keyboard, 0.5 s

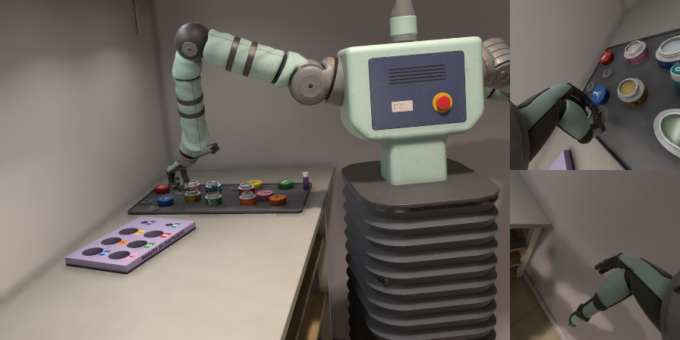R 476 380 1866, -1 100 0, -7 0 100, 81, tips 13 -10 103, 18 89 104, 3 90 105. L -261 491 1694, 0 100 0, 81 0 -58, 0, tips 15 -32 90, 16 -44 91, 5 -36 56. Base. Camera 544, -2 25 97, 100 8 0

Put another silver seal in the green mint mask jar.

L> d87 r14 w15 e6 thumb 0 -1 0 middle 0 -1 -2
